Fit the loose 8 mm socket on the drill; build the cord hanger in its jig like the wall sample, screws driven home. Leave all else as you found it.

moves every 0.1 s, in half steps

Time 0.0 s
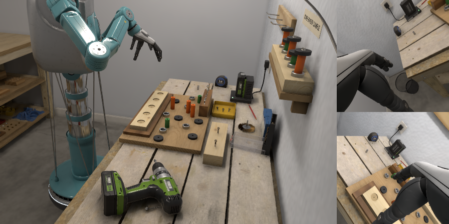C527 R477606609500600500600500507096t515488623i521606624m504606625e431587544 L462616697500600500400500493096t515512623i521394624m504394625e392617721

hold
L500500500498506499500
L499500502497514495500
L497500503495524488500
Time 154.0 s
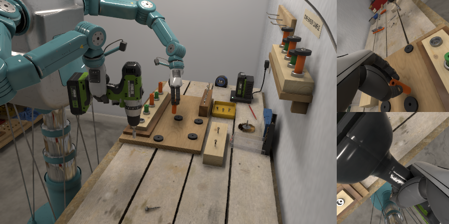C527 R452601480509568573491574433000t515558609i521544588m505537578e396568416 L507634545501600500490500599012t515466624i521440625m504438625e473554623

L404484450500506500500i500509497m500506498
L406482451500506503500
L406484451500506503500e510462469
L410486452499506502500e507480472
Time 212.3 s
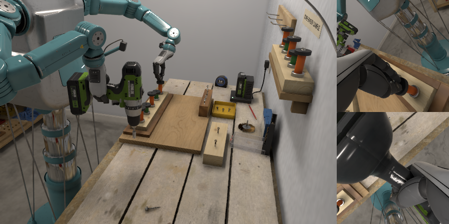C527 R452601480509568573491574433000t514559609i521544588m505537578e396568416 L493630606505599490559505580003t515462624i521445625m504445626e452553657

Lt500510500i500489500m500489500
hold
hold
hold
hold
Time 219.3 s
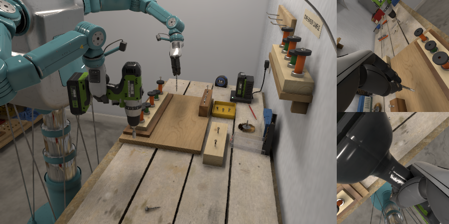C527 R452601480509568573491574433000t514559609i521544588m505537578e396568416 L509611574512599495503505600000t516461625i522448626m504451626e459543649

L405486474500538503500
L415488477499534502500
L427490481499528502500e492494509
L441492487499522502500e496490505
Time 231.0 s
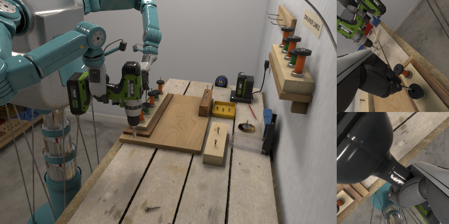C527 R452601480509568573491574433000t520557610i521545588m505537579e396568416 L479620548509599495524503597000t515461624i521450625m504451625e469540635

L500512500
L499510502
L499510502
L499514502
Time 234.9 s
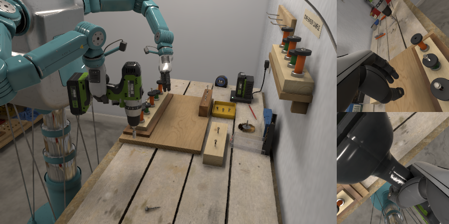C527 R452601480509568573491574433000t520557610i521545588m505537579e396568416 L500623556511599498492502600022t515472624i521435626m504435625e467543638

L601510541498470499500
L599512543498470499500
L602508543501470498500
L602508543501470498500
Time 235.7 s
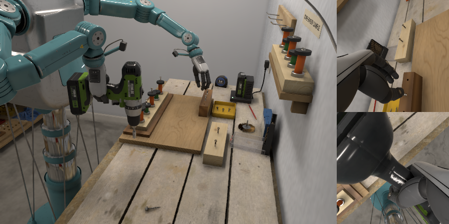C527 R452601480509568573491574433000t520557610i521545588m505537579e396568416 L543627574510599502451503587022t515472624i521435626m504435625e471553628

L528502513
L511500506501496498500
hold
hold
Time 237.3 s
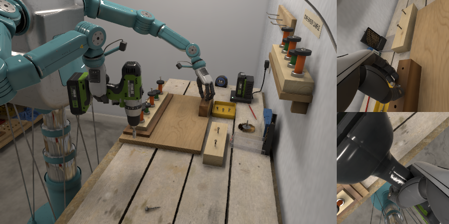C527 R452601480509568573491574433000t520557610i521545588m505537579e396568416 L547641575510599503448503585022t515472624i521435626m504435625e471565620

hold
Lt500496500i500506500m500505500
hold
Lt500496500i500506500m500505500
Lt500497501i500506500m500505500
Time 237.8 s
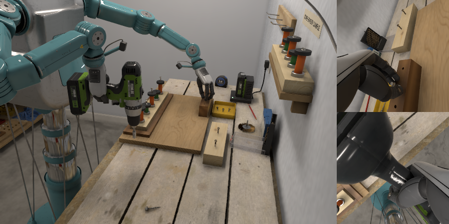C527 R452601480509568573491574433000t520557610i521545588m505537579e396568416 L547641575510599503448503585012t515468624i521441626m504440625e471565620

Lt500497501i500506500m500505500
Lt500496500i500507500m500505500
Lt500494500i500506500m500505500
Lt500494500m500505500
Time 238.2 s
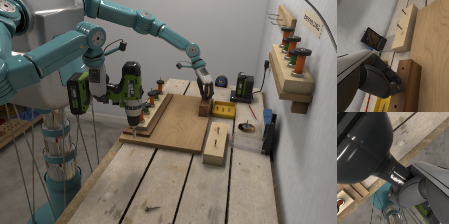C527 R452601480509568573491574433000t520557610i521545588m505537579e396568416 L547641575510599503448503585001t515463625i521448626m504446626e471565620

L499496502t500494500m500504500
L499488502t500497499i500503499m500501499
L499474502i500503499
L499458502
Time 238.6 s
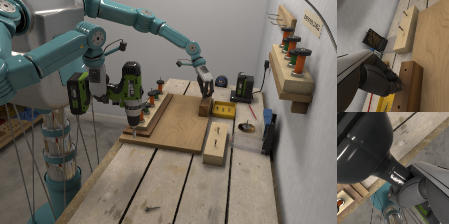C527 R452601480509568573491574433000t520557610i521545588m505537579e396568416 L547639575511599503448503585000t515462625i521451625m504448625e471563621

L499444502500502500500e503458521
L499428502499504502500e503450521
L478430505499516502500e495456537
L441446511500534500500e479466563
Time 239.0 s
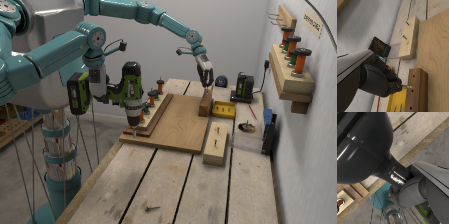C527 R452601480509567573491574433000t520557610i521545588m505537579e396568416 L546625575510599502452503588000t515461625i521452625m504447625e471554627

L411464520500546500500e468478577
L396476523500552500500m500501500e461488576
L390484523499554502500e458494569
L388488522499554502500e460494561
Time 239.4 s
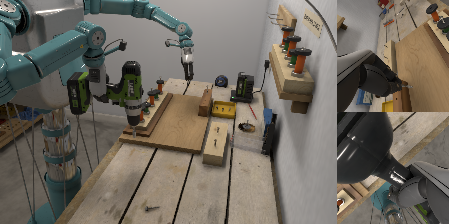C527 R451601480509568573491574433000t520557610i521545588m505537579e396568416 L523619580511599498490503599000t515461624i521453624m504447625e464550643

L390488521499554502500
L391486522499554502500
L397488521499550502500
L407490519500544503500
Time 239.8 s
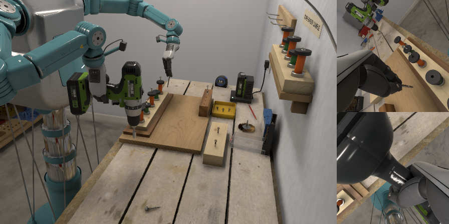C527 R452601480509568573491574433000t520557610i521545588m505537579e396568416 L501617584510599494526503597000t515461624i521453624m504447625e456550653

L422496516502538501500e475494524
L437502513500532500500e486492514
L454510509499524502500e490500510
L472516506500516503500
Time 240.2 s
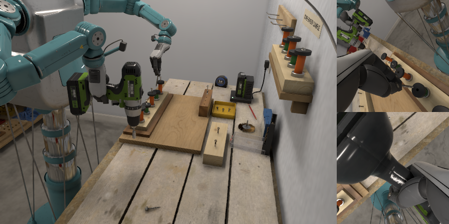C527 R451601480509568573491574433000t520557610i521545588m505537579e396568416 L490617586509599492544503590000t515461624i521453624m504447625e452549657

L487512503500510503500
L496506502
hold
hold
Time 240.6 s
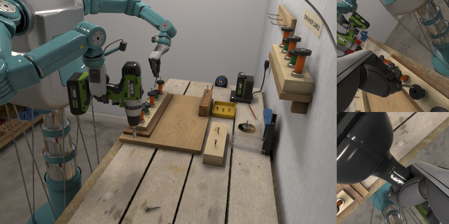C527 R452601480509568573491574433000t520557610i521545588m505537579e396568416 L489619586507599492548504588000t515461624i521453624m504447625e452550657

L497504500498500490500
L496510502497500482500
L495512503495500481500
L495510503495500481500
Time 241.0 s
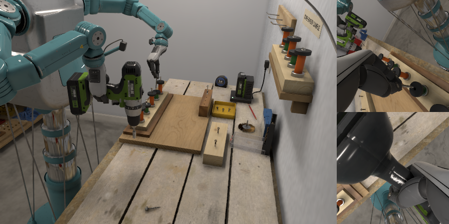C527 R452601480509568573491574433000t520557610i521545588m505537579e396568416 L489621586518598490548500588000t515461624i521453624m504447625e449550659

L496510502
L496510502
L499512502
L500512500
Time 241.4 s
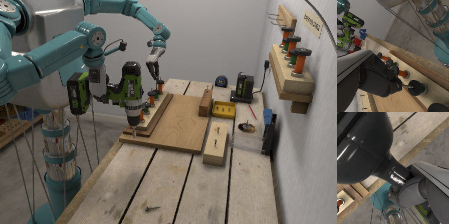C527 R452601480509568573491574433000t520557610i521545588m505537579e396568416 L489623587521597489548499588000t515461624i521453624m504447625e448551660

L500512500
L499512502
L499508502
hold
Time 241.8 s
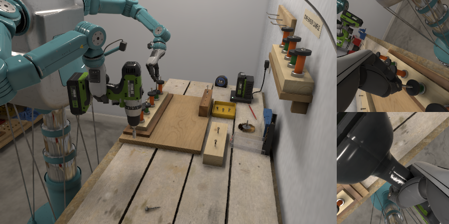C527 R452601480509568573491574433000t520557610i521545588m505537579e396568416 L489625586521597489548499588000t515461624i521453624m504447625e448551660

L499500502
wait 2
L499518502
L499538502
L499546502
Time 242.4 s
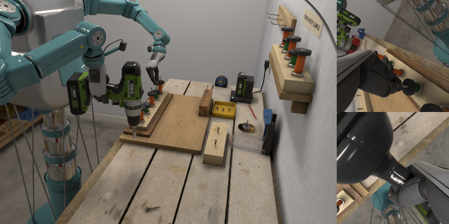C527 R452601480509568573491574433000t520557610i521545588m505537579e396568416 L488630587521597489548499588000t515461624i521453624m504447625e449553659

L499544502
L497530500
L497516500
hold
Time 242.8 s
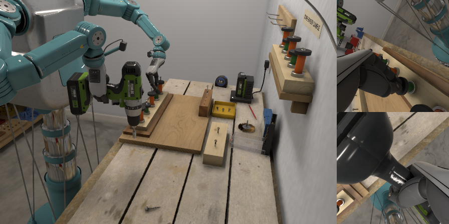C527 R452601480509568573491574433000t520557610i521545588m505537579e396568416 L488636587521597489548499588000t515461624i521453624m504448625e450556658

L500502500
Le504492498
hold
hold
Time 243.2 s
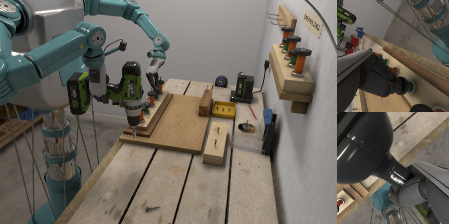C527 R452601480509568573491574433000t520557610i521545588m505537579e396568416 L488636587521597489548499588000t515461624i521453624m504448625e450555657

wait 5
L500502500t500499500i500498501m500499500
Lt500504500i500492502m500494500
Lt500509500i501485501m500489500
Lt500510500i501483501m500489500
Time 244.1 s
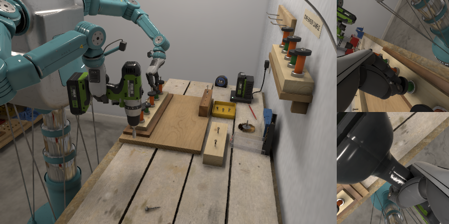C527 R451601480509568573491574433000t520557610i521545588m505537579e396568416 L488636586521597489548499588007t515466624i521447625m504440625e450555657

Lt500509500i500483500
L497502500t500505500i500486500
Li499490500
Li500497500
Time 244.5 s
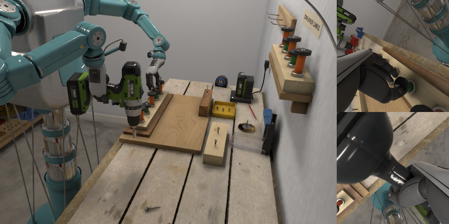C527 R452601480509568573491574433000t520557610i521545588m505537579e396568416 L488636586521597489548499588024t515472624i521431625m504435625e450555657

L499492502498496499500t500499500i500503501
L499478502500490500500i500505501
L506456502499482502500
L517434504497472503500
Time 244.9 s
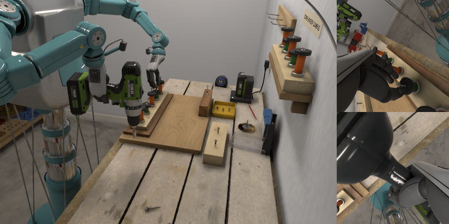C527 R452601480509568573491574433000t520557610i521545588m505537579e396568416 L489630587522597490540500592021t515471624i521434626m504435625e449553659

L543434507499464504500
L575454510499458504500
L601476513499454504500
L609492515499454504500e534496471
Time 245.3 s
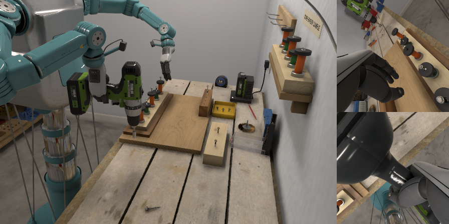C527 R451601480509568573491574433000t520557610i521545588m505537579e396568416 L503622588521598496514501599021t515471624i521435626m504435625e450550659

L611498516499454504500e540498463
L611500516497454503500e541502459
L611502516497454503500
L611502516499454504500
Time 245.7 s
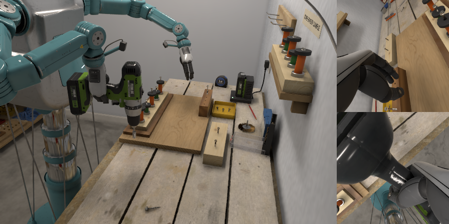C527 R451601480509568573491574433000t520557610i521545588m505537579e396568416 L527622592517598501481503598021t515471624i521435626m504435625e458551650

L607502515500456503500
L598502513500460503500
L579500511499466502500
L555500509500476500500
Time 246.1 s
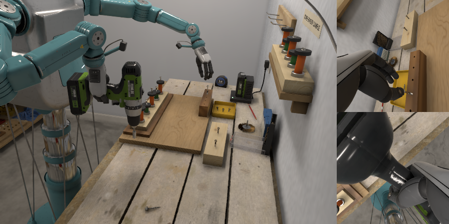C527 R452601480509568573491574433000t520557610i521545588m505537579e396568416 L548622594513599504451503587021t515471624i521435626m504435625e467554637

L531500507501486498500
L512502505
hold
L499500502500500500500
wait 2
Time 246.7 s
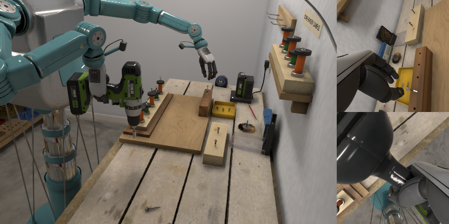C527 R452601480509568573491574433000t520557610i521545588m505537579e396568416 L551622595513599505448502585021t515471624i521435626m504435625e469554633

L499508502
L499516502
L502530501e504512485
L502540501
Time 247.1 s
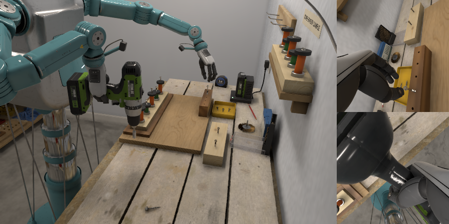C527 R452601480509568573491574433000t520557610i521545588m505537579e396568416 L551624595513599505448502585021t515471624i521435626m504435625e469556632

L502546501
L500546503
L499534502
L499522502
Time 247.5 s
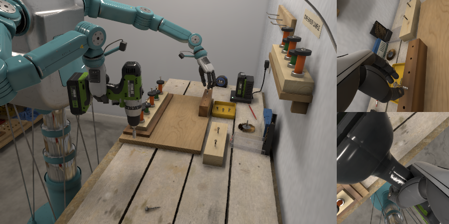C527 R452601480509568573491574433000t520557610i521545588m505537579e396568416 L551634595513599505448502585021t515471624i521435626m504435625e470562628

L500510500
hold
hold
hold
Lt500495500i500506500m500505500
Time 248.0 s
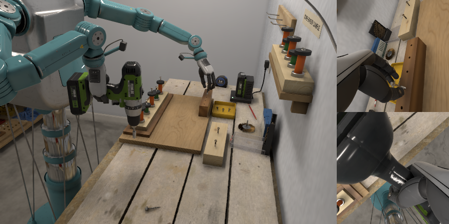C527 R452601480509568573491574433000t520557610i521545588m505537579e396568416 L551636595513599505448502585021t515471624i521435626m504435625e470563627

hold
Li500507499m500505500
Lt500495500i500507499m500505500
Li500506500m500505500
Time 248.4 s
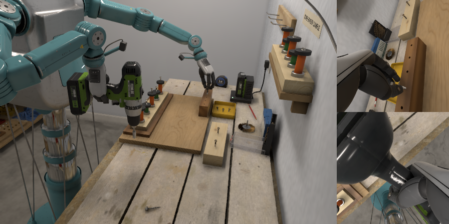C527 R452601480509568573491574433000t520557610i521545588m505537579e396568416 L552636595513599505448502585007t515465624i521444625m504442625e470563627

Lt500495500m500505500
Lt500495500i500505500m500505500
Lt500495500m500505500
L499494502t500495500
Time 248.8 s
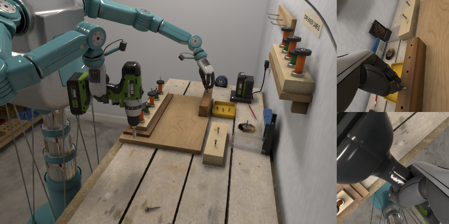C527 R452601480509568573491574433000t520557610i521545588m505537579e396568416 L552636595513599505448502585000t516461625i521448626m504447626e470563627

L499488502t500499499m500500499
L499476502
L499462502
L499446502t500498499i500503499m500502500
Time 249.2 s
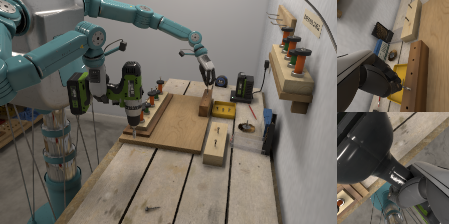C527 R452601480509568573491574433000t520557610i521545588m505537579e396568416 L552630595513599505448502585000t516461624i521449626m504447625e469560629

L499432502
L485432487500506500500e496452527
L460446467500514500500e489454535
L437464448499520502500e486462535
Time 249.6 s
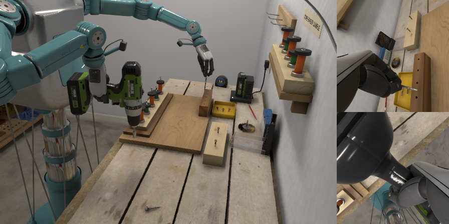C527 R452601480509568573491574433000t520557610i521545588m505537579e396568416 L546617591514599505453502588000t516460624i521451625m504448626e468551636

L424478438499524502500
L421486432500524500500
L418490430500524500500
L418490430499524502500
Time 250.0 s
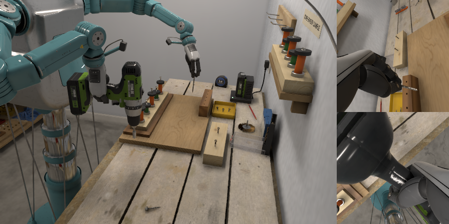C527 R452601480509568573491574433000t520557610i521545588m505537579e396568416 L532615578515599503467502594000t516460624i521451625m504448626e465546641

L418490430499522502500e497478503
L419490431500522500500
L418490430500524500500
L417492431499524502500
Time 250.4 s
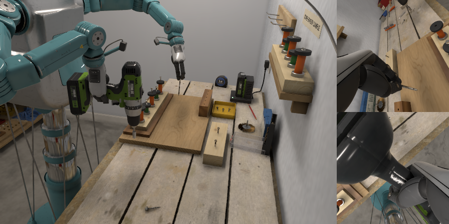C527 R451601480509568573491574433000t520557610i521545588m505537579e396568416 L513613561515599500485502599000t516460624i521451625m504448626e465542641

L419490431499524502500
L419488431499524502500e516480471
L419488431500522500500e518482466
L419490431500522500500e519486461
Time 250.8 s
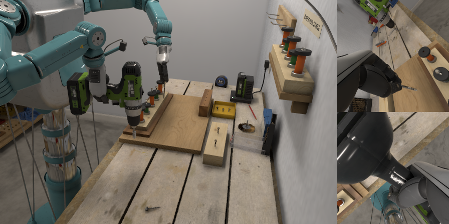C527 R452601480509568573491574433000t520557610i521545588m505537579e396568416 L498611548514599498500502600000t516460624i521451625m504448626e468539636

L421490432499522502500e519488458
L426490436499522502500
L432492444500520500500
L443494453500516500500
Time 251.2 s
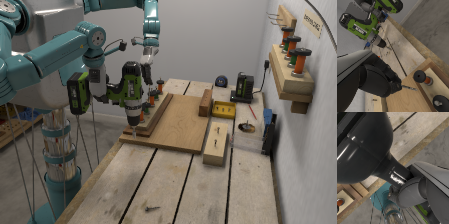C527 R452601480509568573491574433000t520557610i521545588m505537579e396568416 L481609534514599496517502599000t516460624i521451625m504448626e472536627

L454494462499512502500
L466494472499510502500
L474496481
L485498490498504499500
